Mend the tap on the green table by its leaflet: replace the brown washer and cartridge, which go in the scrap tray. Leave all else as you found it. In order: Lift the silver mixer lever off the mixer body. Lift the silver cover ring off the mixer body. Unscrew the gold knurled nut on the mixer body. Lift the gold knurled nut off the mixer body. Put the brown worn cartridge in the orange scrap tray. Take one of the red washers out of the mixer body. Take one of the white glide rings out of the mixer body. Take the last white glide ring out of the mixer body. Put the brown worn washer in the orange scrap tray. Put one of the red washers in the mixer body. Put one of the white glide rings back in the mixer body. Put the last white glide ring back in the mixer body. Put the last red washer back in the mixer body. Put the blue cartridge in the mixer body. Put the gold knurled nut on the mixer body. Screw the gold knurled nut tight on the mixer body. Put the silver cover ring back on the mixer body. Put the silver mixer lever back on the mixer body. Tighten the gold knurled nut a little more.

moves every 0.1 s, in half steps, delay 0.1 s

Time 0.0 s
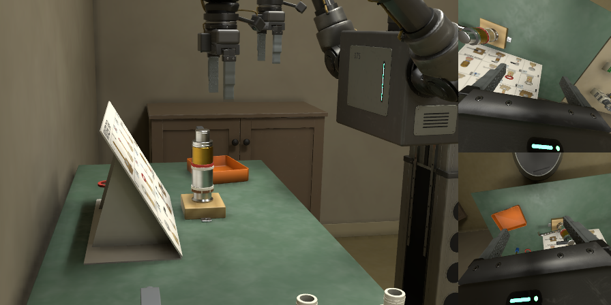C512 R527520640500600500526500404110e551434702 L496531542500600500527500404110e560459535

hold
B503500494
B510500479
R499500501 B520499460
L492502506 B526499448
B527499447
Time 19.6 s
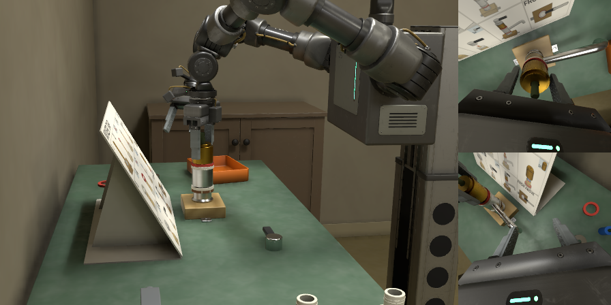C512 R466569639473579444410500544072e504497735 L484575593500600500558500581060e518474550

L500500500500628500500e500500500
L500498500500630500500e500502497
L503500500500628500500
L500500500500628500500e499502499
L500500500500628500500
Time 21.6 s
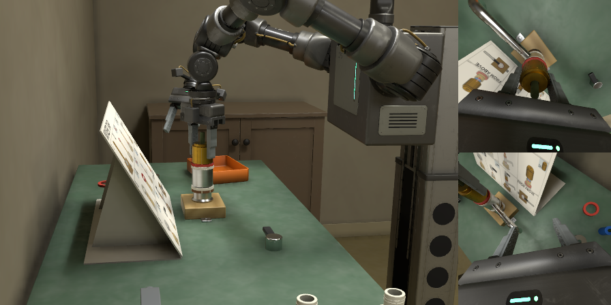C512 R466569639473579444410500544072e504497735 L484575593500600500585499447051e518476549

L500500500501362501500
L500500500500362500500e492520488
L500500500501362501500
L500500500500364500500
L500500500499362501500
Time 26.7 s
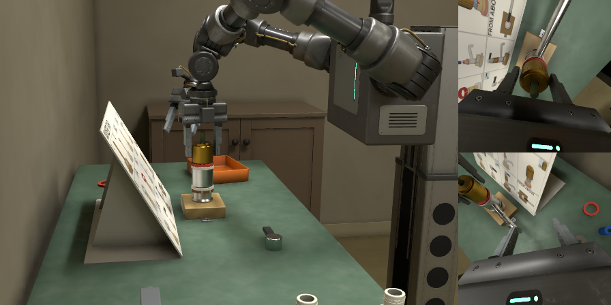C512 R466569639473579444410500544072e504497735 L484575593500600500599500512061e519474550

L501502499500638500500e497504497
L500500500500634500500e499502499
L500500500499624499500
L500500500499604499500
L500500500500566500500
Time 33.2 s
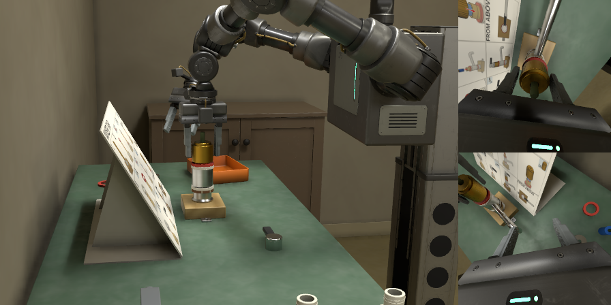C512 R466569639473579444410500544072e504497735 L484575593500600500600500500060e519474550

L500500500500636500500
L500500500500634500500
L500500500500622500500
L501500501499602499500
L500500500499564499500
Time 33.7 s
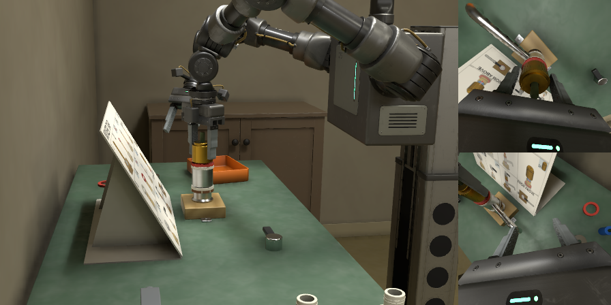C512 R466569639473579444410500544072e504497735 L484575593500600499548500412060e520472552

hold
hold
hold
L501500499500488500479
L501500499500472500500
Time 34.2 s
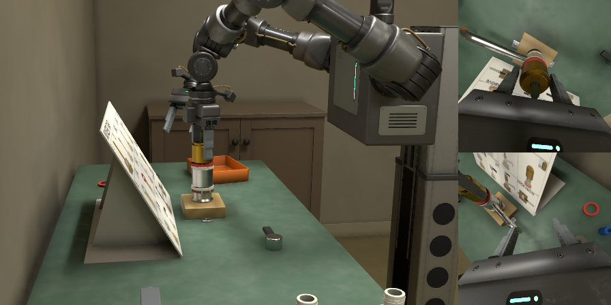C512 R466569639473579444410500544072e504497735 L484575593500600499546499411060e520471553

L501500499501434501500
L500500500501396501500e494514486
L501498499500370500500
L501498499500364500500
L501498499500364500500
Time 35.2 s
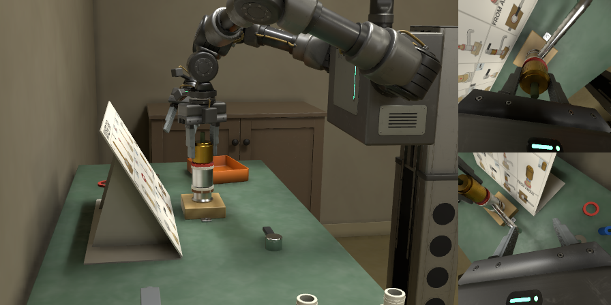C512 R466569640473579444410500544072e504497735 L484575594501600500572500569050e516480546

L501498499500364500500
L501498499500362500500
L501498499500362500500e494518492
L501498499500364500500e499504499
L501498499500364500500e501496501
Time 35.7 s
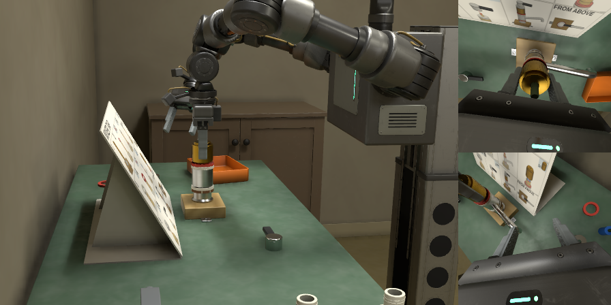C512 R466569640473579444410500544072e504496735 L484575594500600500460500592050e515485543

L501498499500364500500
L501498499500364500500e501496501
L501498499500364500500
L501498499500364500500e502494504
L501498499500364500500e500498503
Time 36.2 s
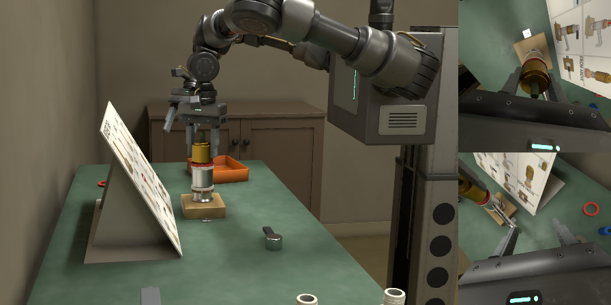C512 R466569640473579444410500544072e504497735 L484575593500600500402500519050e515486543

L501496499500362500500
L501496499500362500500e502494504
L501494499500364500500e502494504
L501494499500366500500
L501494499500378500500e499504499
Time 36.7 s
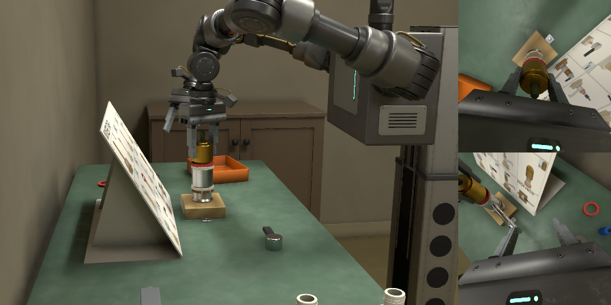C512 R466569640473579444410500544072e504497735 L484575593500600500439500421050e515486543

L501494499500398500500e502492504
L501494499500436500500
L501494499500470500500
hold
hold
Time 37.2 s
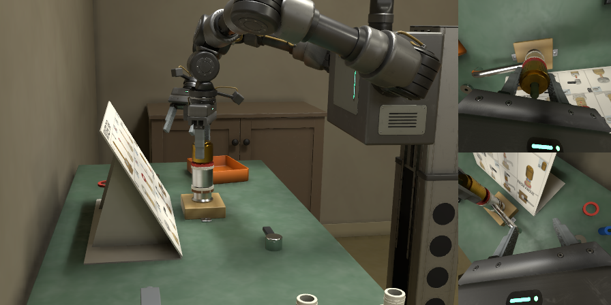C512 R466569640473579444410500544072e504497735 L484575593500600500482500402050e515485544

L501494499500512500510
L501494499500528500500
L500496500500566500500e506482508
L500502500500600500500
L500502500500622500500
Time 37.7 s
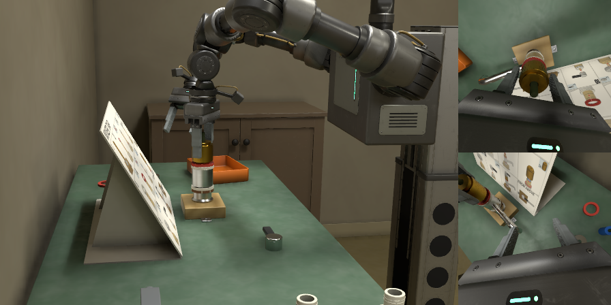C512 R466569639473579445410500544072e504497735 L484574593500600500449500414060e516483544

L501500501500628500500e508478512
L501500501500628500500
L500500500500630500500
L500500500500628500500e508478515
L500500500500628500500
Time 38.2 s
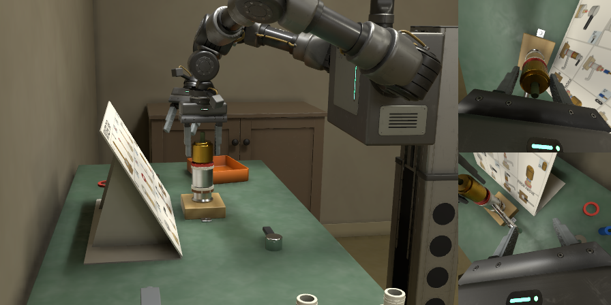C512 R466569639473579444410500544072e504497735 L484574593500600500401500510060e517478547

L500500500500630500500
L500502500500630500500e508478518
L500500500499630501500e505486513
L501500499500630500500
L501500501500630500500e501498501
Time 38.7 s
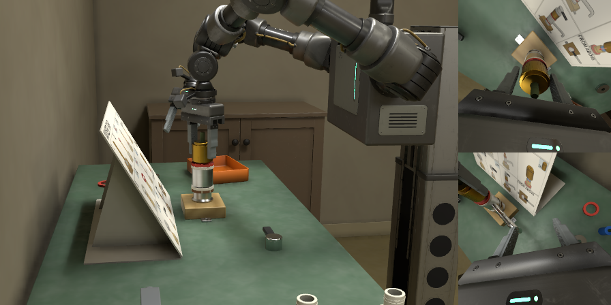C512 R466569640473579444410500544072e504497735 L484575593500600500449500586060e519474550

L500500500500630500500e499502499
L500502500500628500500
L500500500500628500500e498504496
L500500500500630500500
L501500499500628500500e497506494
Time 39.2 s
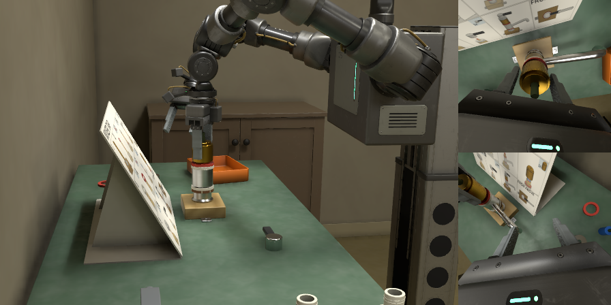C512 R466569639473579444410500544072e504497735 L484575593500600500557500582060e518474550

L501500499500616500500
L500502500500598500500
L500502500500560500500
L500500500500528500500
hold
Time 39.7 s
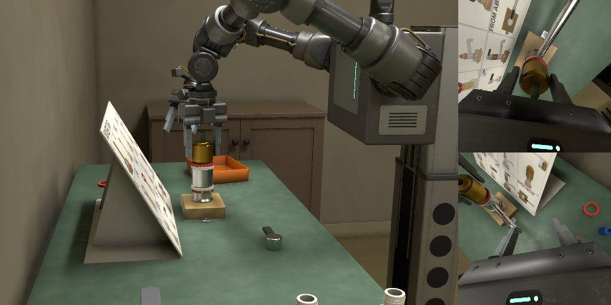C512 R466569639473579444410500544072e504497735 L484575593500600500592500539060e519474551

hold
hold
L500500500500488500478
L501500501500472500500
L501500501500436500500
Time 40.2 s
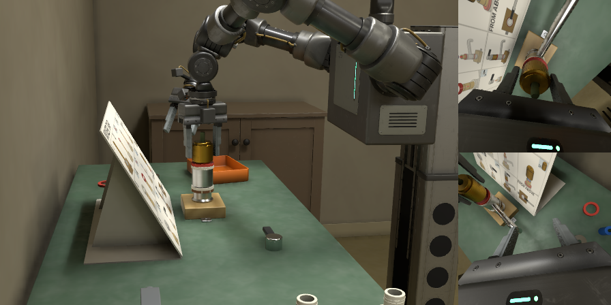C512 R466569639473579444410500544072e504496735 L484575593500600500589500545051e518474550

L500500500500402500500
L500500500500380500500
L500500500500374500500
L500500500500372500500e494520486
L500500500500374500500
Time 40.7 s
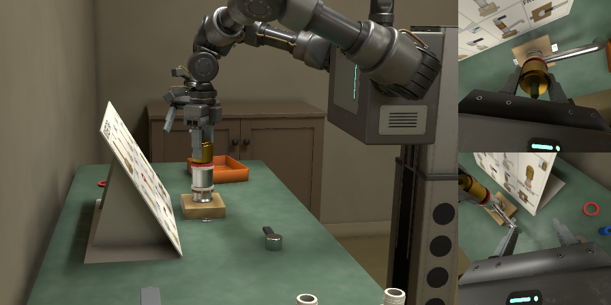C512 R466569639473579444410500544072e504497735 L485575593500600500511500599051e517479547

L500500500500374500500
L500500500500374500500
L500500500500374500500e494518489
L499500499500374500500
L499500499500372500500
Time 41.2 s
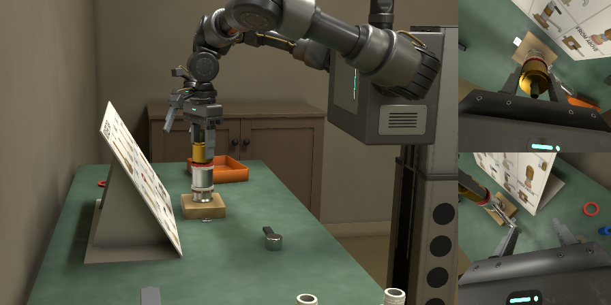C512 R466569640473579444410500544072e504496735 L484575594500600500421500562051e515484544

L500498497500374500500e495516493
L500498497500374500500e501498499
L500496497500374500500
L501496499500372500500e503492503
L501494499500374500500e503492503
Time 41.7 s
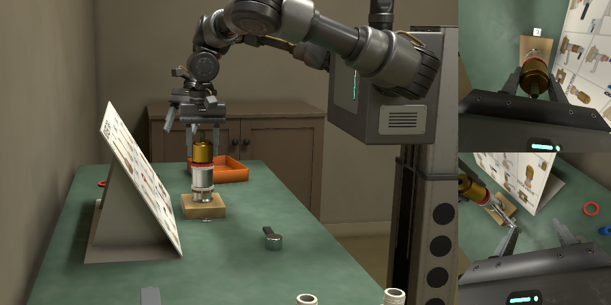C512 R466569640473579444410500544072e504497735 L484575594500600500403500475051e514486543

L501492499500374500500
L501492499500376500500e503492503
L500496500500386500500e503492503
L501498499500404500500
L501500499500440500500
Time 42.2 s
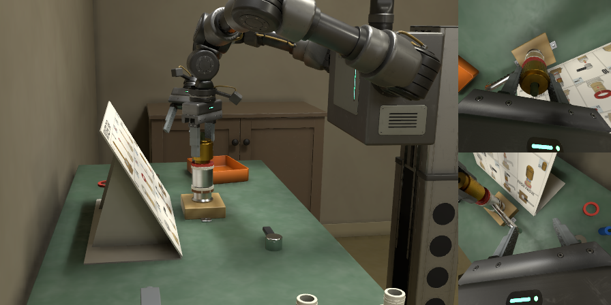C512 R466569639473579444410500544072e504497735 L484574593500600500463500407051e515484544

hold
L500500500
hold
hold
R508496491 L500474500
R515492481 L500444500
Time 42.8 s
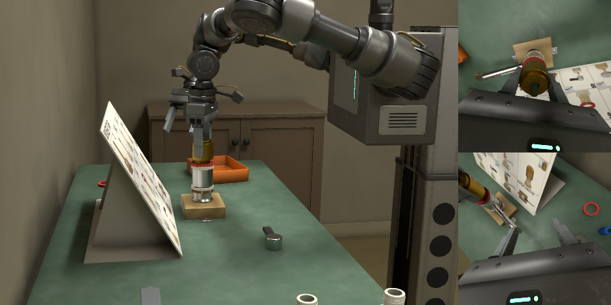C512 R466569639473579444410500544072e504496735 L484574593500600500474500403051e515485543

R527486468 L500410500e534424510
R534484460 L503392500e543412515
R542480451 L503394500500502500500e542420517
R544478449 L508414497500506500500
R544480443 L540452477500514500500
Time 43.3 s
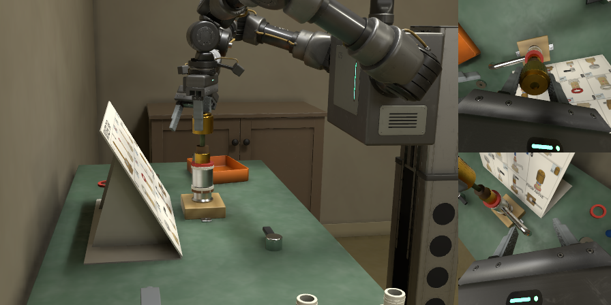C512 R473566631473579444410500544072e502493727 L485553593500600500473500404051e523469545

R543482442 L573486456500520500500
R544480440e493470442 L594526442500528500500
R545480439e494470438 L592556444501532499500
R543482439e496470436 L580582454500536497500
R538488440 L566598463500536497500
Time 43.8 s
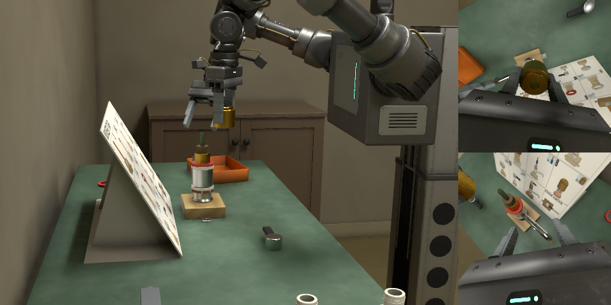C512 R483561618473579445410500544072e500486714 L501556583499600500455500411050e529470529

R534492436 L554606468499536499500e483556465
R528498434 L548610471500536500500e479564473
R513508439 L543612474500536500500e471580479
R495520449 L540616477500534500500
R481532456 L533618482500532500500
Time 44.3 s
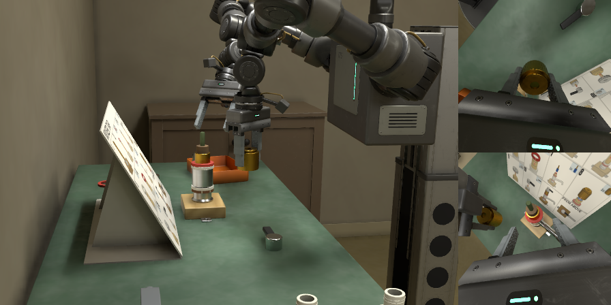C512 R490561603473579445410500544072e499485698 L514581576500600500431500428050e523488522

R474538457 L528614485500528500500
R477534460 L517600491500520500500
R483528463 L510582495500512500500
R489520471 L503558500
R492514482 L501536501
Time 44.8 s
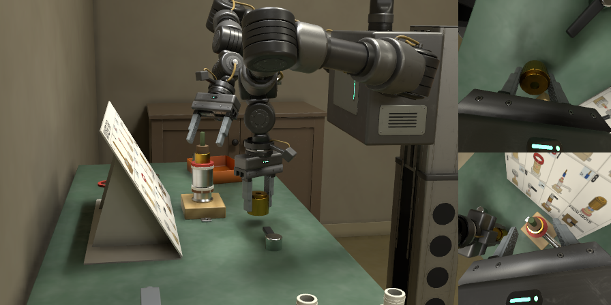C512 R485568593473579445410500544072e497492689 L518605574500600500419500441050e518507521

R495508493 L500516500
hold
R500500500
hold
hold
R500500500500500500460 L500502500500500500522
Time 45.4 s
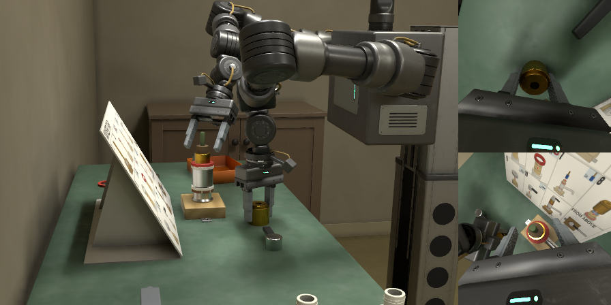C512 R484570592473579444410500544072e497493688 L518608574500600500419500441050e517508521

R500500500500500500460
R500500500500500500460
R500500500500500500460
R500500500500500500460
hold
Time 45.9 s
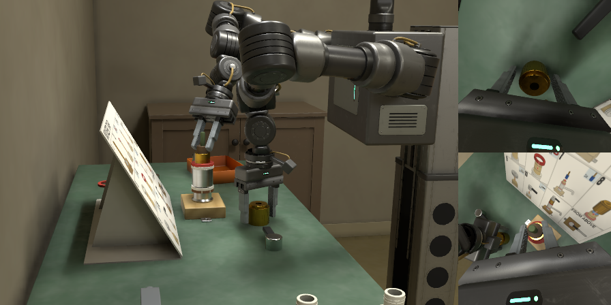C512 R484570592473579444410500544028e497493688 L518608574500600500419500441072e517509521

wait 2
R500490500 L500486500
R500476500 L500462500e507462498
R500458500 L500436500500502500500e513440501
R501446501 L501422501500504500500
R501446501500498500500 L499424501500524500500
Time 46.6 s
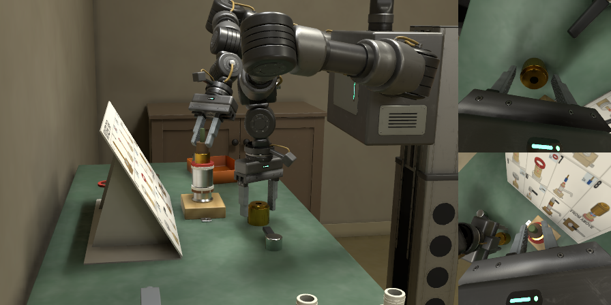C512 R484564592473579445410500544029e498489689 L518599574500600500418500442072e519500521

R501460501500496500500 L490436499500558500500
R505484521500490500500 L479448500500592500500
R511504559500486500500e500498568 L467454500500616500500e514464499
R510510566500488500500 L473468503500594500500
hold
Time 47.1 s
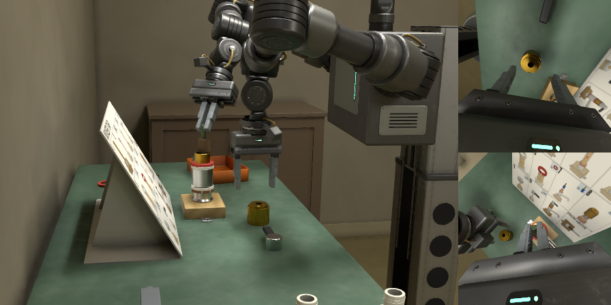C512 R485559597476578442407500538010e499485699 L514587573500600501400500498072e523490520

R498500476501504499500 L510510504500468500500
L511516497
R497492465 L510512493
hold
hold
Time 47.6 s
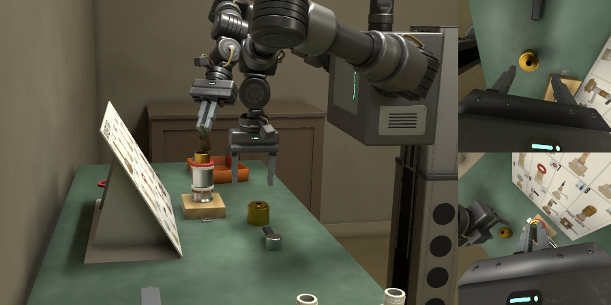C512 R485559595476579444408500539010e499485694 L515588573500600501400500491072e523491519

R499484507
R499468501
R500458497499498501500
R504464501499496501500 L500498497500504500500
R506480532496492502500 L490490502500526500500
